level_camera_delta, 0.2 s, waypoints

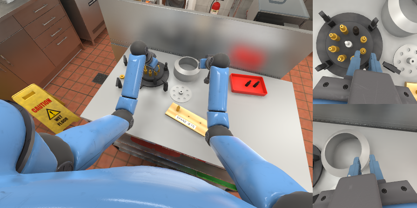R 273 581 614, 0 73 68, 100 0 1, 24. L -12 593 603, 29 88 39, 81 0 -59, 24. Base. Camera 1606, 0 86 51, 100 0 0

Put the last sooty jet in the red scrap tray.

R446499512500491500500 L489495464500490500500 B500500500
